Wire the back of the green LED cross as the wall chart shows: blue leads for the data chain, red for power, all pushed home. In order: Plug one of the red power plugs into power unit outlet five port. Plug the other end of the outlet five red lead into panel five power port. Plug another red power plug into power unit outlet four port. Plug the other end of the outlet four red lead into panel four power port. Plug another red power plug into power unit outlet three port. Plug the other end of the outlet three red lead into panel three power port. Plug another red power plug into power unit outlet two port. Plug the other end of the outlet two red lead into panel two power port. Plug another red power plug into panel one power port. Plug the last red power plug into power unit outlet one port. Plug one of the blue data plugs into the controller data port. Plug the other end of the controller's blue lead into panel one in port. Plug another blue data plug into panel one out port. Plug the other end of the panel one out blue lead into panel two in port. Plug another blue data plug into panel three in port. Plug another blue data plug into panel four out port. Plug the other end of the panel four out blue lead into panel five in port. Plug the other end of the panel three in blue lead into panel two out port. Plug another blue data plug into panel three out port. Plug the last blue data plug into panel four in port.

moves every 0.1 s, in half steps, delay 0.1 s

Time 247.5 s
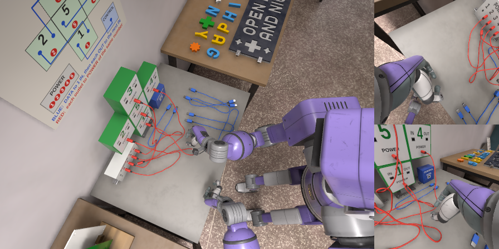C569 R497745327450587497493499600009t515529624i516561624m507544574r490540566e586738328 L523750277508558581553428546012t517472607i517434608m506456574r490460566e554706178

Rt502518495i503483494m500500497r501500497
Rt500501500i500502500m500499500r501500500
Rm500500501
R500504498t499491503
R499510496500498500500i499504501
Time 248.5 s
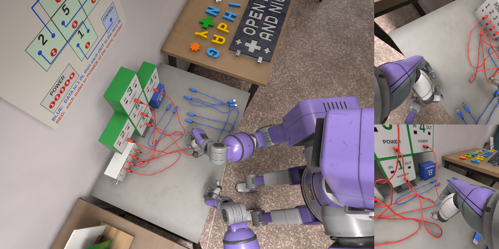C569 R497751325451587496490500600010t515529625i515564625m506544574r490540566e587738328 L523750277508558581553428546012t517472607i517434608m506456574r490460566e554706178

R500526490500496498500
R500526490500496498500
R500526492500494498500
R501520494e506498507
R499514496500498500500
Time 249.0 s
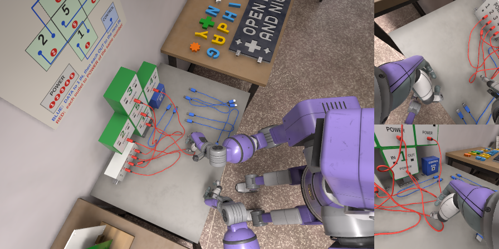C569 R497758322454588493485500599010t515529625i515564625m506544574r490540566e590738327 L523750277508558581553428546012t517472607i517434608m506456574r490460566e554706178

R499508496500498500500
hold
hold
hold
R497512505500498500500
R495524505500496500500
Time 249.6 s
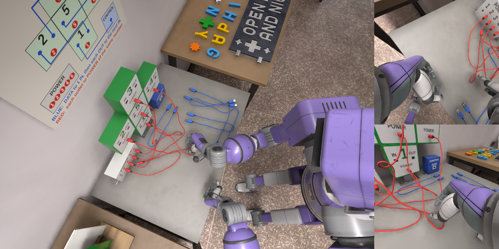C569 R497759322453588493484500599010t515529625i515564625m506544574r490540566e590738328 L523750277508558581553428546012t517472607i517434608m506456574r490460566e554706178

R493532507500496500500
R493532506500496500500
R495528503
R496524499
R497520496
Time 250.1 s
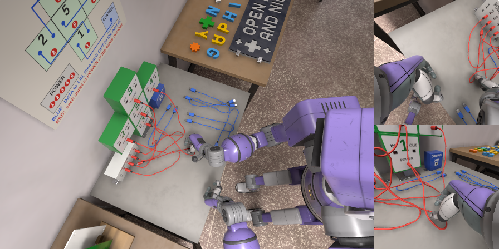C569 R495767323454588491481500598010t515529625i515564625m506544574r490540566e592738329 L523750277508558581553428546012t517472607i517434608m506456574r490460566e554706178

R497518496
hold
hold
Rt499499500
hold
Rt499504500i500498500
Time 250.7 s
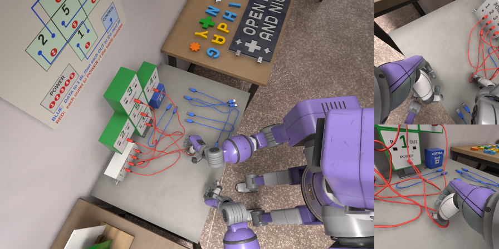C569 R495769322454588491481500598009t516530624i515564625m506544574r490540566e592738328 L523750277508558581553428546012t517472607i517434608m506456574r490460566e554706178

Rt499505500i500496500
hold
Rt499506499i500496500
Rt499506499i500496500
Ri501496500
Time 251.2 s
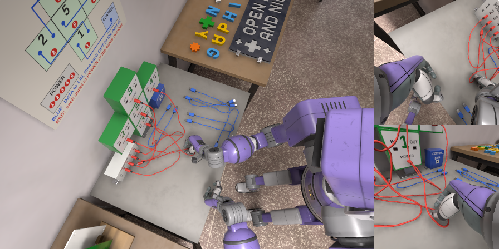C569 R495769322454588491481500598003t516534625i516560625m506544574r490540566e592738328 L523750277508558581553428546012t517472607i517434608m506456574r490460566e554706178

Rt499504500i501495500
R500504500t499504500i501495500
Ri500495500
Rt499505500i500496500
Rt499503499i500498499
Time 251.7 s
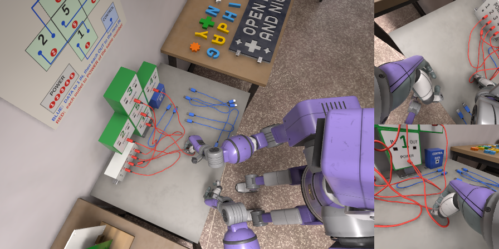C569 R495769322454588491481500598000t516539625i516553626m506544574r490540566e592738328 L523750277508558581553428546012t517472607i517434608m506456574r490460566e554706178

Rt499509497i501492497m500500498r500500499
Rt500515495i503485495m500500497r500500497
Rt500519494i503485494m500500497
Rm500500497r500500497
R502498502t500519494m500500497r500500497
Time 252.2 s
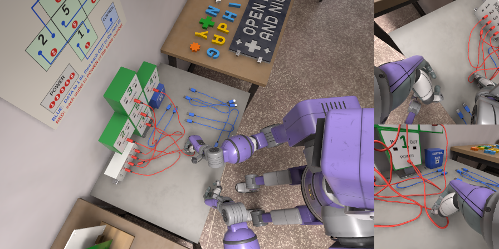C569 R495769322453588491481500598000t516540625i517549625m506544571r490540563e592738328 L523750277508558581553428546012t517472607i517434608m506456574r490460566e554706178

R507490503498502500500m500500497e502498508
R511478504496502501500t501520494m500500497r500500497
R515468503494502501500i503485493m500500497r500500497
R519460502492504500500m500500497
R523452502490504500500i503484493m500500497r500501498
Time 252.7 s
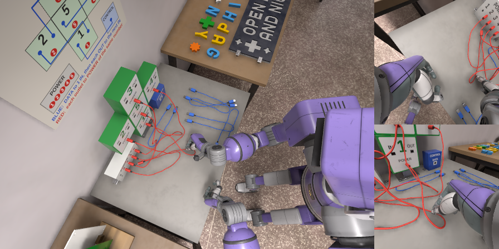C569 R497764323453588489483503598000t515541626i517551625m506544566r490540558e593738330 L523750277508558581553428546012t517472607i517434608m506456574r490460566e554705178

R525450503488504500500t500507497i501494498
R523452503488504500500t500503498i501497499m500501500r499502500
R516460501490504500500t500502498i501497499m500500504r500500503e501500504
R510474500494502499500t500504498i501496499m500500505r500499504
R506488501t500505498i501495499r500499503
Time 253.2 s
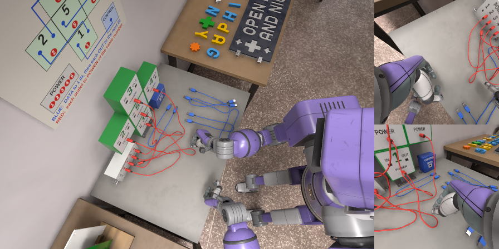C569 R503752323452586482486513598000t515541625i517552626m506544567r490542559e595738330 L523750277508558581553428546012t517472607i517434608m506456574r490460566e554705178

Rm500500501
R500500500
hold
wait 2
R494512499502500500500t500503498i500497499
R488524500506498501500t500498499i500503500m500500502r500500502
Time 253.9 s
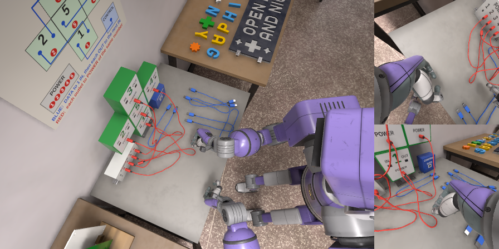C569 R503751323452586482486514598000t515541624i517552626m506544569r490541561e595738330 L523750277508558581553428546012t517472607i517434608m506456574r490460566e554705178

R482530500510496500500t500492499i499509500m500500505r500499504
R482530500510496500500t500490500i499511500m500500505r500499505
R482530500510496500500t500492500i499508500
R484532501510496500500t500497501i499503500
R484532501510496500500
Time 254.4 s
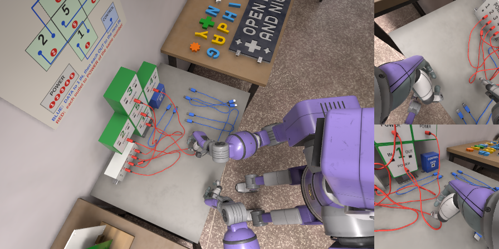C569 R498759323453587487483505598007t515531624i516562626m506544574r490540566e593738330 L523750277508558581553428546012t517472607i517434608m506456574r490460566e554705178

R484532499508496498500
R485528497506498499500
R487522496e490500500
R489520496t500501500e492500502
R491520496
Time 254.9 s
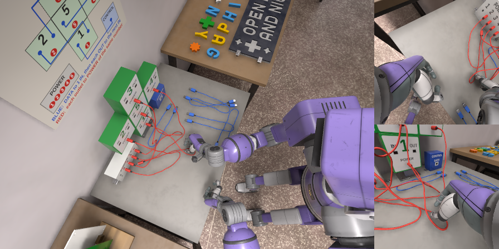C569 R495767323454588491481500598006t515532625i516562626m506544574r490540566e591738329 L523750277508558581553428546012t517472607i517434608m506456574r490460566e554705178

R491518494
R493514495
R495510497
hold
Ri500499500
hold
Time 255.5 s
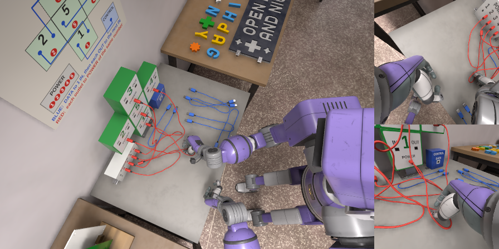C569 R493769322453588491481500598004t515534624i516562626m506544574r490540566e590738328 L523750277508558581553428546012t517472607i517434608m506456574r490460566e554706178

Rt499498500i499498499
hold
Rt499498501 L498500500
Rt499497501 L496500501
Rt500501500i500498500
Rt500498501i500501501
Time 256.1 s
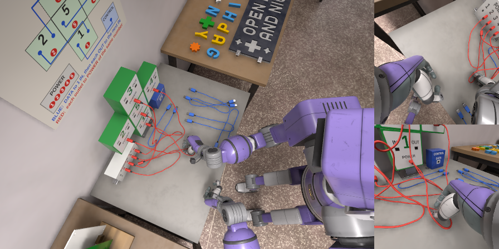C569 R493769322453588491481500598003t515534624i516560625m506544574r490540566e590738328 L523750277508558581553428546012t517472607i517434608m506456574r490460566e554706178

hold
Rt499497501
Rt499503500i500495500
Rt499504500
Ri501494500
Rt499505500i501493500
Rt499505500i501494499
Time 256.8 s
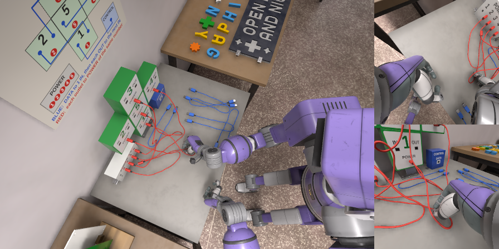C569 R493769322453588491481500598000t516537624i516555626m506544574r490540566e590738328 L523750277508558581553428546012t517472607i517434608m506456574r490460566e554705178

Rt499505500i501494499
Rt499506500i501495499
Rt499508499
hold
Rt499508497i500496498
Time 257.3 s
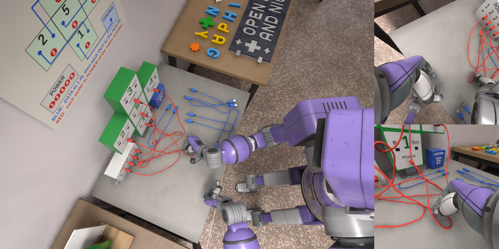C569 R493769322453588491481500598000t516539626i517550625m506544574r490540566e590738328 L523750277508558581553428546012t517472607i517434608m506456574r490460566e554705178

Rt500513496i501491497m500500498r500501498
Rt500515495i502489496m500500497r500500497
Rm500500497
R499514504m500500497r500500497
R503516505502498498500m500500497r500500497 L500502500
R512516508502496498500m500500497
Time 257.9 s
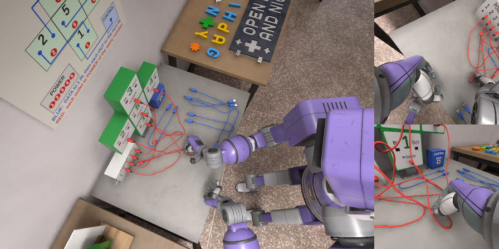C569 R493769322453588490481500598000t516539626i519548625m506544570r490540562e590738328 L523750277508558581553428545012t517472607i517434608m506456574r490460566e554705178

R521516512502494498500m500500497r500500497
R530514516502490498500m500500497
R538514519502488498500i500490496m500500497r500501497
R542514518502488498500m500500497
R542512518502488498500m500500497r500501498e542488538
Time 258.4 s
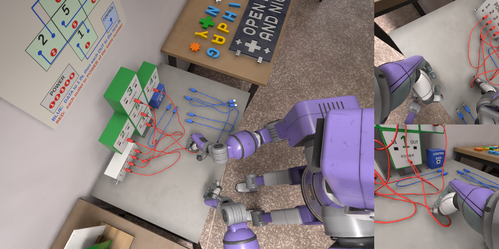C569 R499769324453588487473500596000t520539626i518549625m506544565r490541558e597737334 L523750277508558581553428545012t517472607i517434608m506456574r490460566e554706178

R543512520501490496500m500501498r500501498e540486539
R545512521501492496500r500501499e544484536
R548512523501492496500r500501499e545482532
R546512523502492498500r500501499e545480532
R546512523502494498500e545478532
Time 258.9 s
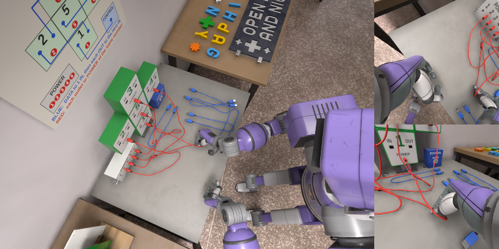C569 R509769329455588483465500594000t520539626i517549625m506545563r490542556e608733343 L523750277508558581553428545012t517472607i517434608m506456574r490460566e554706178

R546512523501494496500r500501500
R545512521501494496500
R538512519502494498500
R529512514502496498500
R520512510
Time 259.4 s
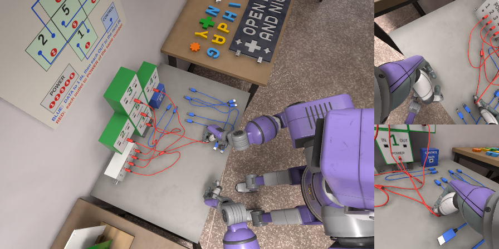C569 R518769334456588481460500592000t520539626i517549625m506545563r490543556e618728350 L523750277508558581553428545012t517472607i517434608m506456574r490460566e554706178

hold
hold
hold
R500502500501500496500t496513496i501492497m500500501r500499501
R496492499t496505498i500500499m500499505r500498504
R487476496501500496500t497497498i499509500m500498508r500499505 L497498496498504500500
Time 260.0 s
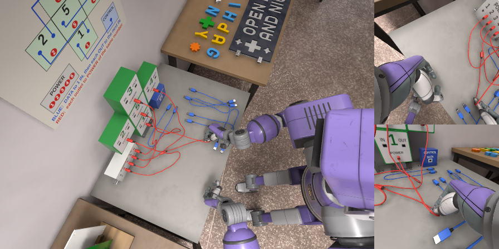C569 R520769335456588481460500592000t519539626i517549625m506545563r490543556e620726351 L523750277508558581553428546012t517472607i517434608m506456574r490460566e554706178

R480464494t499494499i499513501m500500506r500498507e469504506 L491494487496508501500
R474460491t499494499i499511501m500500506r500498507 L482490473493514504500
R470462492502502498500i499506500m500500502r500499505 L475488458489520504500
R467464490m500500502 L469486447487524507500
R467466488500504500500m500500502 L466482444487526509500
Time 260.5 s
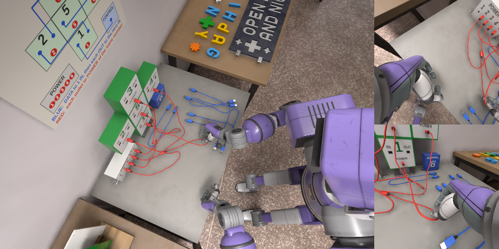C569 R514761333458589482461500592004t515533624i516561626m506544572r490540565e612728351 L520749272514562577559432544012t517472607i517434608m506456574r490460566e553701175

R465478489 L467482446487526509500
R464494491500504500500 L469484447487526509500
R459510490500504500500 L469484449487524509500
R457522488500504500500e460510482 L469484449487524509500e500462478
R457528490 L469484449489524508500
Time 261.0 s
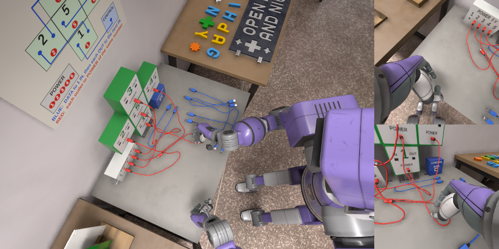C569 R505757331458589484464500593004t515533624i516561625m506544574r490540566e601732346 L512745257525572565573442536012t517472607i517434608m506456574r490460566e553692167

R460528492500502500500 L472486455491522508500
R470522492 L481490465493516507500
R478514494500502500500 L487492476495510505500
L494496489496504503500
L497500496498502500500
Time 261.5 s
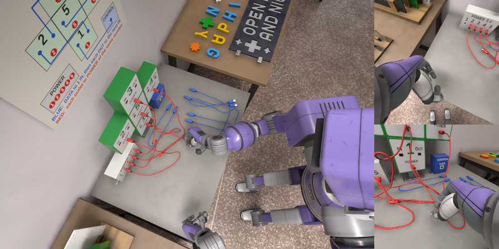C569 R496763328458589484466500594005t515533624i516561625m506544574r490540566e593734342 L506741246530578554582449527012t517472607i517434608m506456574r490460566e554685163

hold
hold
R500502500
hold
hold
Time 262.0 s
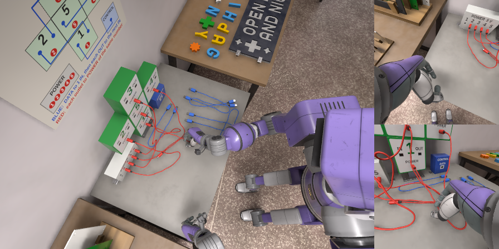C569 R495764328458589485466500594005t515533624i516561625m506544574r490540566e593734342 L506741246531579553582450526012t517472607i517434608m506456574r490460566e554685163

L502500502
hold
hold
hold
R489492504499494504500t500494500i499506500
R477484509497488507500 L500500498
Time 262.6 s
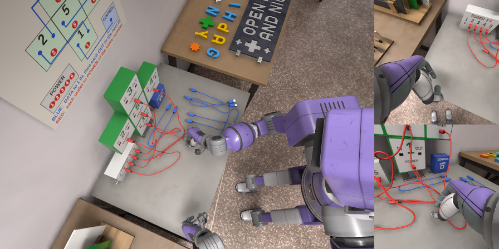C569 R495763328458589484465500594005t515533624i516561625m506544574r490540566e593734342 L506741246531579554582450526012t517472607i517434608m506456574r490460566e554685163

R466478513496482509500
R460478512496478511500 L498500498
R453484508496478509500e480482533 L498502498502498502500
R447490501496480509500e470484524
R444500493495482507500 L502502500500500500500
